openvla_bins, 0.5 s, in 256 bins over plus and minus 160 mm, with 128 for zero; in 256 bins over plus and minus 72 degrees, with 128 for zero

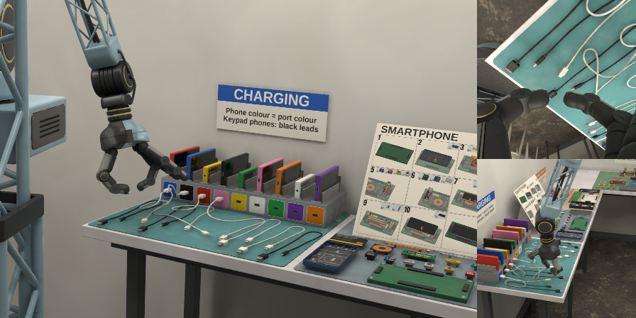R -257 78 1639, 17 98 9, 90 -19 39, 19, tips 0 -22 158, 30 125 156, 0 20 160, -30 125 157. Camera 495, 5 -98 -20

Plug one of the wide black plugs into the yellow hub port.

89 138 119 110 189 146 31 128 128 128 128 128 128 128 128 128 128 128 128
